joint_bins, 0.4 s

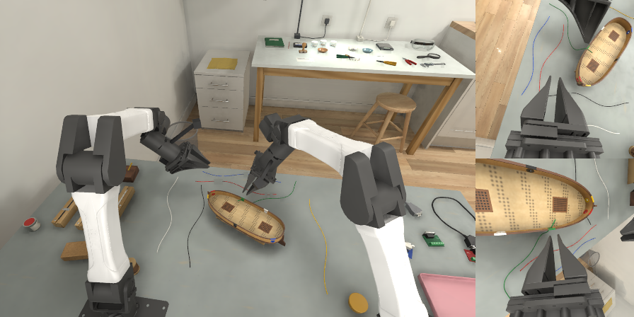R joints 33 42 63 61 62 46, 395 48 84, -7 51 -86, 17 85 49, 11. L joints -5 26 90 63 46 89, 455 184 121, 7 -68 -73, -100 -8 -3, 14. Camera -78 11 651, 73 10 -68, 14 -99 0

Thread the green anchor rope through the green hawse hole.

142 122 132 126 156 140 46 128 128 128 128 128 128 48
